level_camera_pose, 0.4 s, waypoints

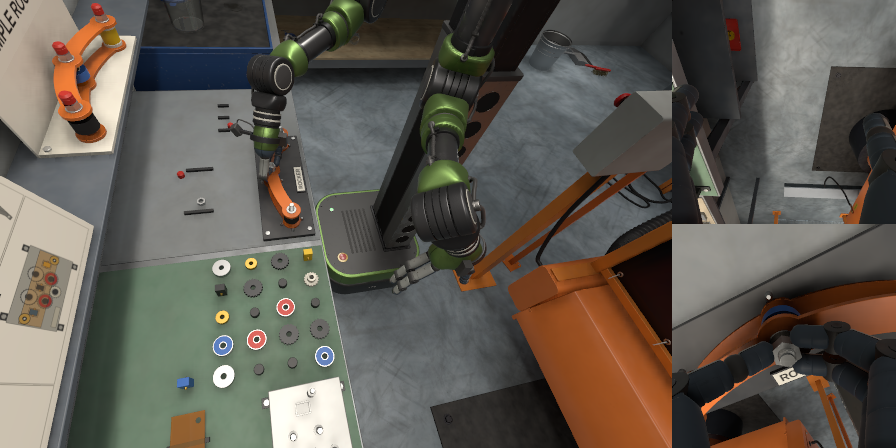R -92 635 552, 2 100 7, 14 -7 99, 10, tips 0 -15 129, 12 13 130, -12 13 130. L 263 572 236, -1 100 -9, 99 2 13, 126, tips 0 75 145, 12 -74 147, -12 -74 147. Base. Camera 702, 10 84 53, 99 -12 0
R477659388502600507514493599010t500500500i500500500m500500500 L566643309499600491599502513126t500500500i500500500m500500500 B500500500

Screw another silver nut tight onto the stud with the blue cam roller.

R477659388501600506514494599015t500497500i500502500m500503500
